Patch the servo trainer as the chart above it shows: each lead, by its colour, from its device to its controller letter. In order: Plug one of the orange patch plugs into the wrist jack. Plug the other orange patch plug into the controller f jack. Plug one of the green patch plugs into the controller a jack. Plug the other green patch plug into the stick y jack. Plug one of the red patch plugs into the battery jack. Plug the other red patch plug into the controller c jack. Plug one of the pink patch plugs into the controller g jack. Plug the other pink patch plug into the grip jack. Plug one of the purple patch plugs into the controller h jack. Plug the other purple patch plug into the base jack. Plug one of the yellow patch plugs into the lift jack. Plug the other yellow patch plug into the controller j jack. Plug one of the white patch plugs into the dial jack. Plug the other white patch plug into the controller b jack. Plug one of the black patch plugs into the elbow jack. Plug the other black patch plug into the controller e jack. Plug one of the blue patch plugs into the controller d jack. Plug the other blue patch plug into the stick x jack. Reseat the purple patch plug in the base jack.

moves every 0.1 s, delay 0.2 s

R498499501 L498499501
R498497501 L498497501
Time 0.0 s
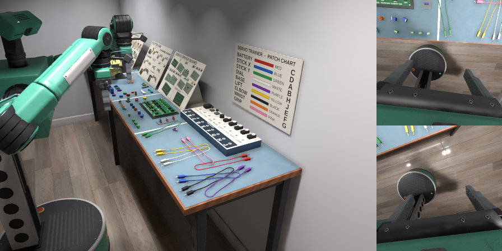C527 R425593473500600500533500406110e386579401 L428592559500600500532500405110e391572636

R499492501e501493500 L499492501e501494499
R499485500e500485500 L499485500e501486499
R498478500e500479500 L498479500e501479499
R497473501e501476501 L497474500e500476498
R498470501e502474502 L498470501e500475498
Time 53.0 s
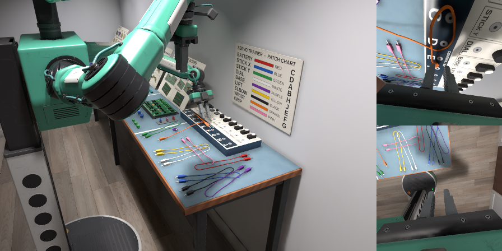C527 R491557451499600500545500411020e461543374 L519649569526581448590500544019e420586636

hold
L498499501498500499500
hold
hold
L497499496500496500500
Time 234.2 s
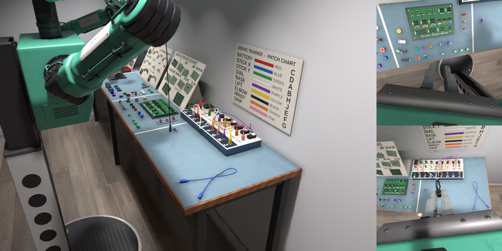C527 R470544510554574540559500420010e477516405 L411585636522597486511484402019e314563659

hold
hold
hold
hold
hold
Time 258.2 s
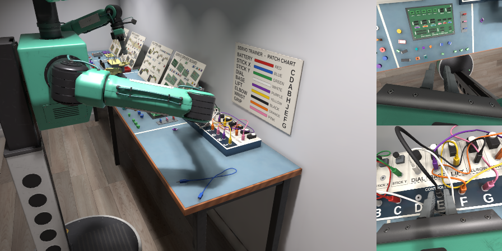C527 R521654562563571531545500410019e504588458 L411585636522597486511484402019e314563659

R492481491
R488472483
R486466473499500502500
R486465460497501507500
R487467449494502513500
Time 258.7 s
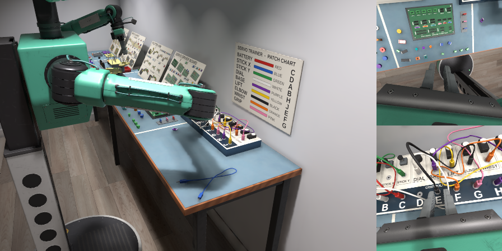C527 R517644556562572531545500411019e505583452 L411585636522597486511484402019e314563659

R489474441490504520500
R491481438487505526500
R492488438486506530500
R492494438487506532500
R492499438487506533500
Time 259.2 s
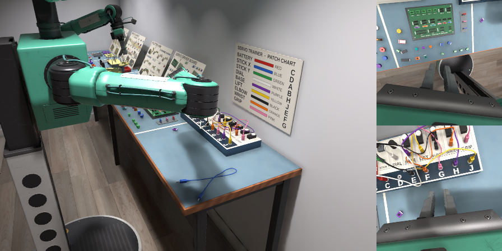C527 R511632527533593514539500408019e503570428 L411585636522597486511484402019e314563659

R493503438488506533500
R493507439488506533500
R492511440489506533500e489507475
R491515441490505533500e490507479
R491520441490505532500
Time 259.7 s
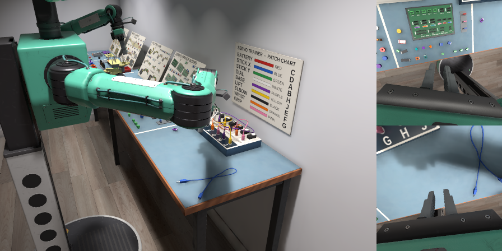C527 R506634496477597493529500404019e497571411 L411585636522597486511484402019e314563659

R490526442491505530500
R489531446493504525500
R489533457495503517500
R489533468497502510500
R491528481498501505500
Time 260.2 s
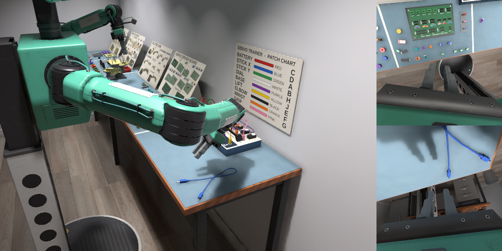C527 R501648469434574486521500402019e491578402 L411585635522597486511484402019e314563659

R494521490
R497511497
hold
hold
hold
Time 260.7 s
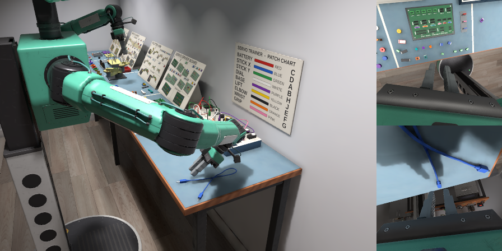C527 R499657464431571485521500402019e490582401 L411585636522597486511484402019e314563659

hold
hold
R499500500
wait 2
R500499500
hold
R498500500
R493503498
R488507496
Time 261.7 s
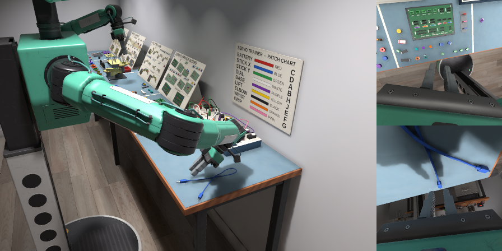C527 R499657464431571485521500402019e490582401 L411585636522597486511484402019e314563659

R485513495501501500500
R485516495e497503497
R488516496500501500500e499503500
R492512498
R496507499
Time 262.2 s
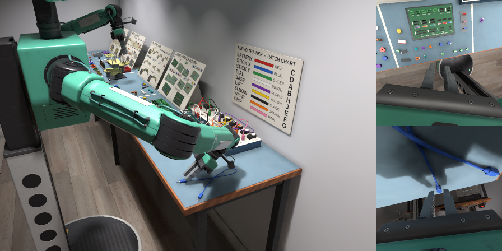C527 R493664462431571486520500402019e489583399 L411585635522597486511484402019e314563659

R498501500500500500481
hold
R499501499
hold
R499499499
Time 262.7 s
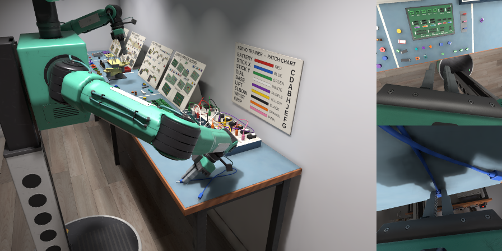C527 R492665462430571486519500402010e488584399 L411585636522597486511484402019e314563659

R500490502
R501479507
R504469520501499498500
R506464533501499495500
R508463547502498489500
R510464556504497483500e517484526
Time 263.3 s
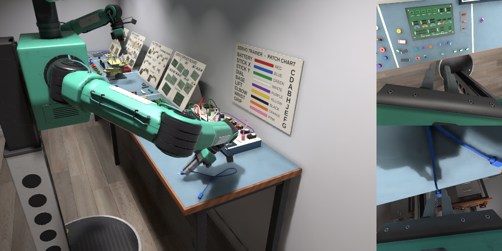C527 R493654470433573486520500402010e490581401 L411585635522597486511484402019e314563659

R511468562507496475500e518480530
R511471564509495469500
R511475565510494467500
R511478566511494466500
R511482567512494466500
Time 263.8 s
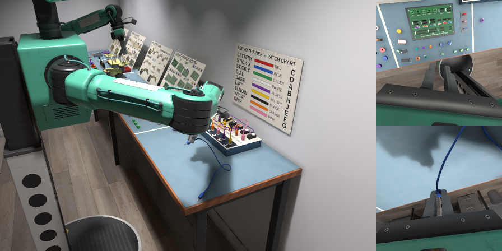C527 R500639501473596492528500404010e499572416 L411585636522597486511484402019e314563659

R512483568513494466500
R512486568513494467500
R513489568514494467500
R513494569514493468500
R513498569514494470500
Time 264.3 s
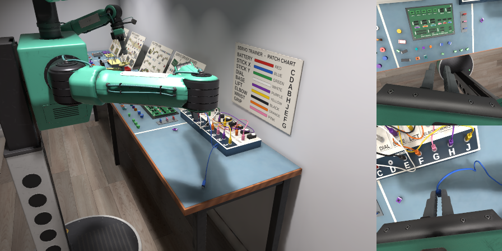C527 R507631537532594513538500407010e505568440 L411585636522597486511484402019e314563659

R514506567512495475500e500512557
R514515562509496482500
R512527547505498489500
R509535529503499495500
R506534513
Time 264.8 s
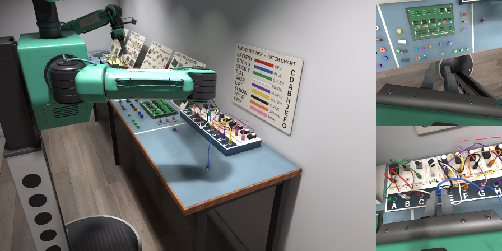C527 R514636570562572531545500411010e505574467 L411585636522597486511484402019e314563659

R504527503
R502516498
R500506497
hold
hold
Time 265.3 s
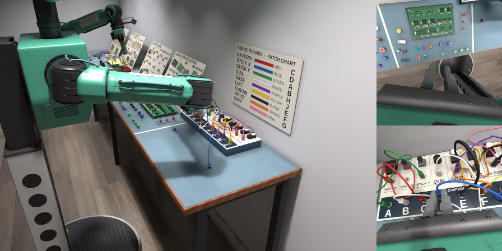C527 R516647574563571532545500411010e504581471 L411585636522597486511484402019e314563659

hold
hold
hold
R501499497
hold
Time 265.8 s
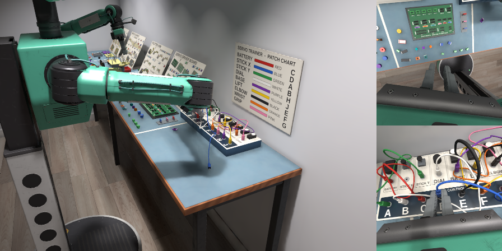C527 R516647574563571532545500411010e504581471 L411585636522597486511484402019e314563659

R500499498
hold
hold
R499503499
R499506498
R500507498
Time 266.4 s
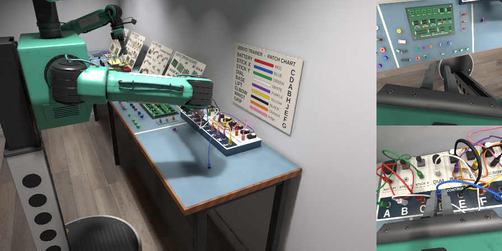C527 R516648573563571532545500411010e504582471 L411585636522597486511484402019e314563659

R500505498
R500506499
R499507499
R499510498
R499513498
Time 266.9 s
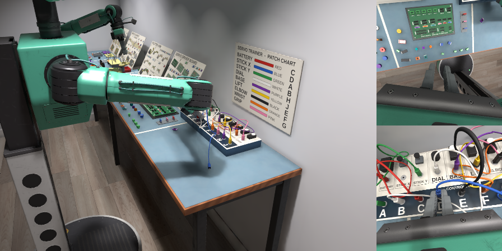C527 R516651573563571532545500411010e503584471 L411585636522597486511484402019e314563659

R499514498
R500516499
R500513498
R500512498
R500507498
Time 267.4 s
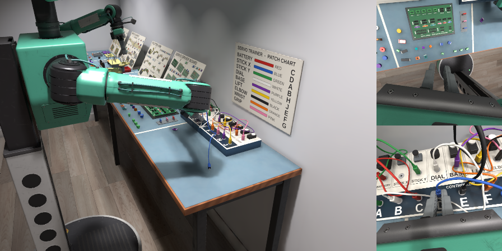C527 R516654573565569533545500411010e503586471 L411585635522597486511484402019e314563659

R500503498
R499502498
hold
hold
hold
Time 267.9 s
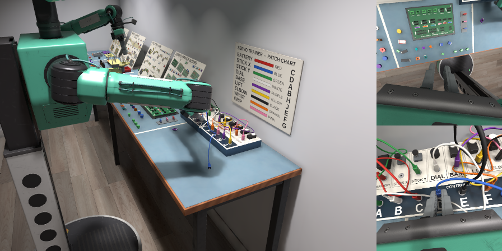C527 R516654573564570532545500411010e503585471 L411585636522597486511484402019e314563659

R499502498499500501514
R499502498499500501509
R500500499
hold
R498497499
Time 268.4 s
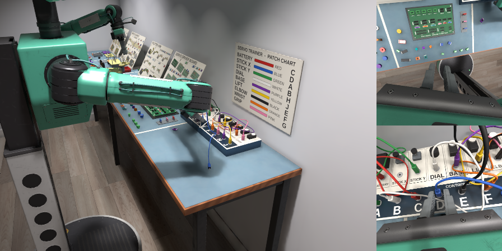C527 R516655573563571532545500411019e503585471 L411585636522597486511484402019e314563659

R495489496
R492479491500501500500
R491469482500504501500
R490464475499509503500
R493466472498519506500
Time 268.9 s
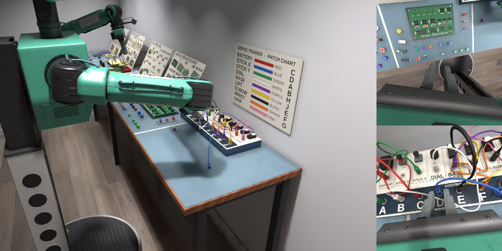C527 R513647570563571530543500410019e504581469 L411585636522597486511484402019e314563659

R496474471497528509500
R499483475498533510500
R500488478499534511500
R500491480500535511500
R500492481501534511500
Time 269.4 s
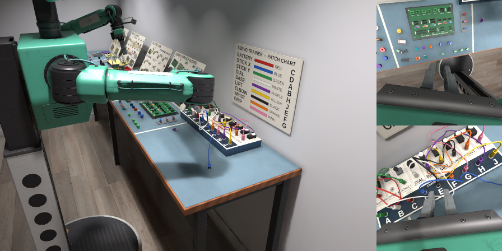C527 R511635557559581500498501400019e504578469 L411585636522597486511484402019e314563659

R500495482502534511500e500493505
R501496482504534510500e502478501
R502495483505534509500e502474499
R501495483506534509500e502488491
R501496482508534508500e502502487
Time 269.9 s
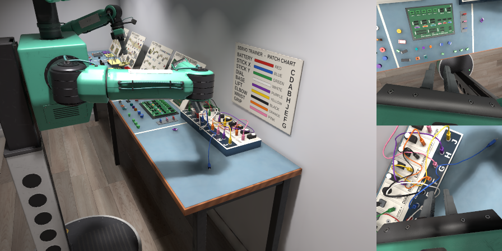C527 R511632548534591475441500419019e505572471 L411585636522597486511484402019e314563659

R501499482509534507500e502510482
R501498483510534506500
R500499483510533505500
R501499483510533504500
R501500483510533502500
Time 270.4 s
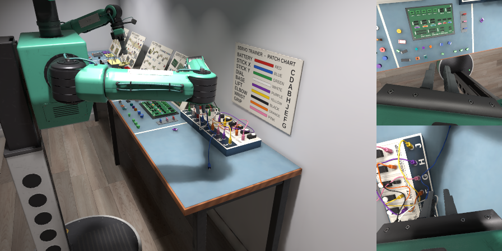C527 R512631540508597478405500468019e506575459 L411585636522597486511484402019e314562659

R501500483511534501500
R500500483511534500500
R501501483511534498500
R501502483510533497500
R501502483510533496500
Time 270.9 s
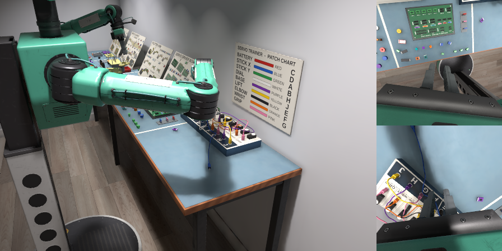C527 R513632532499600496404500528019e505580442 L411585636522597486511484402019e314563659

R501502483510533495500
R501503483509534493500
R500503483507534493500e494504477
R500504484506534492500e495503481
R501504485506533491500e496502488
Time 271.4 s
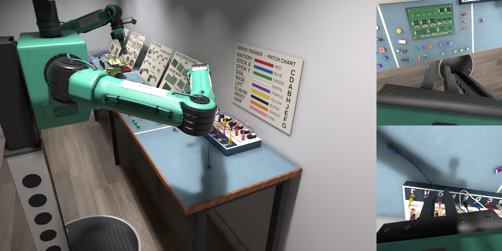C527 R513633523513599510437500578019e501583426 L411585636522597486511484402019e314563659

R501505485504533490500e497505492
R500505484503534490500
R500506484502534490500
R500506485500534489500
R500507485499534489500
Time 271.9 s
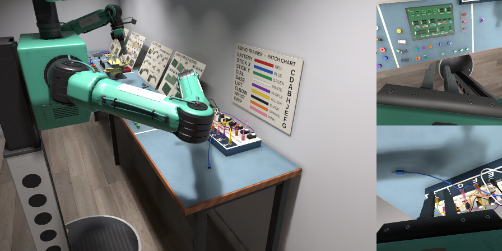C527 R514636516534594502493500600019e499586422 L411585636522597486511484402019e314563659

R500507485498534489500e504507519
R500508485496534490500e507497524
R501508485495534490500e510484528
R501509484494534491500e510479531
R500510483493534492500e509478531
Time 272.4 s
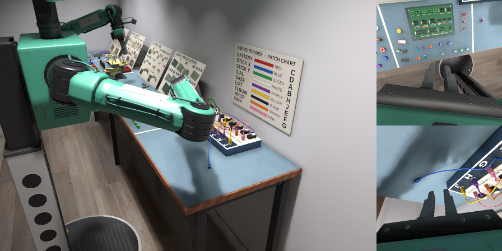C527 R514641508545585473552500586019e502586432 L411585636522597486511484402019e314563659

R500513481492533493500e507481532
R500516480491532494500e506482528
R501521480492529495500e504486525
R501524481493524496500e502493520
R501524484496515498500e501495514
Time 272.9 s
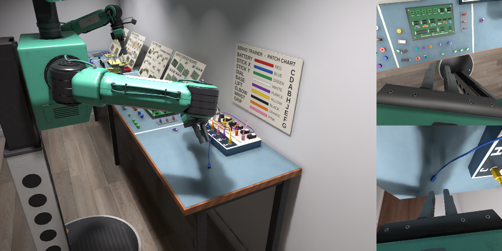C527 R515649500529574439590500544019e506577447 L411585636522597486511484402019e314564659

R500521489498507499500
R500512494500502500500
hold
hold
hold
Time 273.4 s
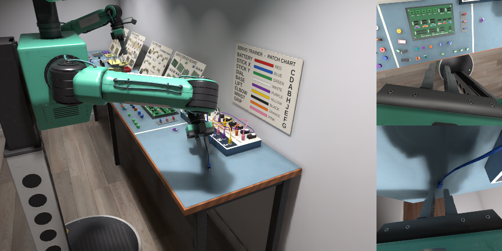C527 R515657495521571432595500530019e506577450 L411585636522597486511484402019e314563659

hold
hold
R499499499
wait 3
R503503494500500500507
R506508487500501500500
R507513482500502500500
R507516482
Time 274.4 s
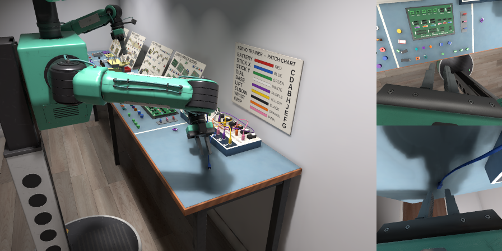C527 R516659493521571432595500530026e506577448 L411585636522597486511484402019e314563659

R506516487
R503513492
R501507496
R500502498500500500474
hold
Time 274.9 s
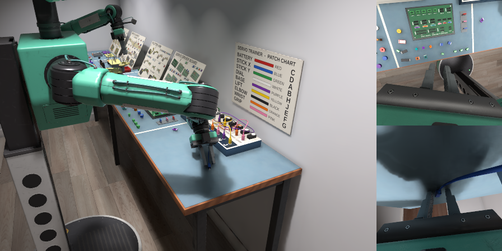C527 R518665488520571432596500529026e505580445 L411585636522597486511484402019e314563659

hold
hold
R499499498
R499494498
R499487499
R498477504
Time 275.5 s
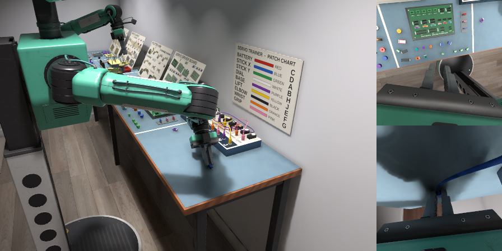C527 R519665488520570432596501529010e505580445 L411585636522597486511484402019e314563659

R497471510
R497469513501498500500
R496471514502495500500e502481506
R496471515503489501500e501479503
R495471516504483502500 Le501497500
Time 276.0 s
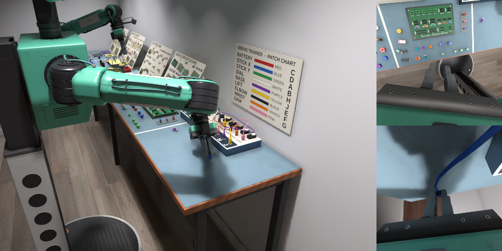C527 R518653492522571433595500531010e506573446 L411585636522597486511484402019e314564659

R495471519506477503500
R494474521507472505500
R495473524508465507500e498474485
R494476525508460509500
R494477526507457511500
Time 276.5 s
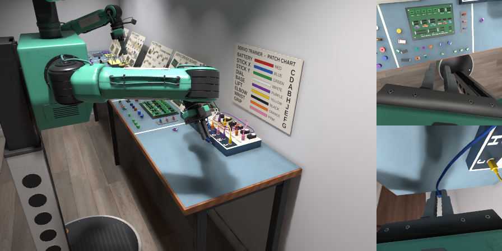C527 R515638502540579453576501565010e505562442 L411585636522597486511484402019e314563659

R493479527506457512500
R494482529505459511500e495488481
R493484530503461511500
R493485531500460512500
R493485532499459513500
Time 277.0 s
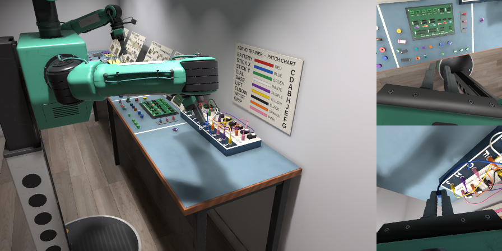C527 R512628517543590495512501599010e503554432 L411585636522597486511484402019e314563659

R493488533498460512500
R492490534496461510500e503495522
R492491535494460509500
R493490536492458509500
R494491535491457508500
